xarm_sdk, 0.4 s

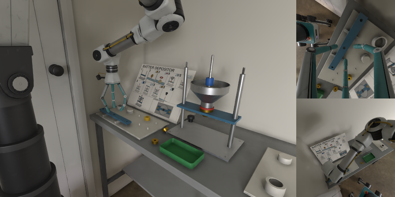R 497 24 56, 0 0 -100, 92 -39 0, 61, tips 0 -37 200, 32 19 200, -32 18 199. Base. Camera -224 -468 402, 88 36 -32, 38 -93 0
arm.set_servo_cartesian([496.5, 23.6, 55.6, -179.9, 0.1, 67.3])
arm.set_gripper_position(297)
arm.move_thumb(0.0, -37.1, 199.8)
arm.move_index(31.9, 18.6, 199.7)
arm.move_middle(-32.0, 18.1, 199.3)
base.move(0.0, 0.0, 0.0)

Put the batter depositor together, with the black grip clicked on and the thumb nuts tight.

arm.set_servo_cartesian([497.3, 23.9, 21.7, -180.1, -0.3, 66.8])
arm.move_thumb(0.0, -36.9, 199.2)
arm.move_index(31.8, 18.7, 199.2)
arm.move_middle(-32.1, 18.2, 199.2)
base.move(0.0, 0.1, 0.0)
